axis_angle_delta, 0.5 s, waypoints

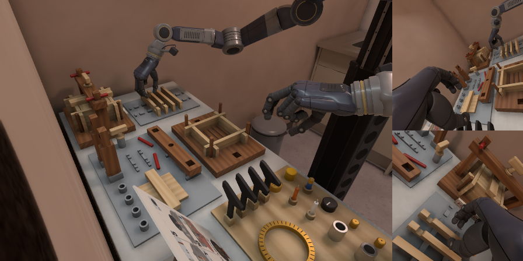R 646 -362 82, -8 -3 -100, 94 34 -9, 27, tips 15 26 125, 23 68 126, 7 67 126, -10 40 66, -22 39 60. L 463 205 255, 33 -34 -88, -61 63 -47, 46, tips 15 -16 124, 24 -78 125, 6 -78 125, -10 -40 66, -22 -39 60. Base. Camera 788 543 549, -29 -75 -59, -93 36 0

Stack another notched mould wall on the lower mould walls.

right position: 0.4 -0.6 -1.6; rotation: -0.03 -0.06 -1.00 6.9; gripper: 2.6; thumb: 0.0 -0.1 0.0; index: 0.0 0.0 0.0; middle: 0.0 0.0 0.0; ring: 0.0 0.0 -0.1; little: 0.0 0.0 0.0
left position: 0.0 0.1 0.0; gripper: 4.6; thumb: 0.0 -0.1 0.0; index: 0.0 0.0 0.0; middle: 0.0 0.0 0.0; ring: 0.0 0.0 -0.1; little: 0.0 0.0 0.0
base: 0.1 0.0 0.0
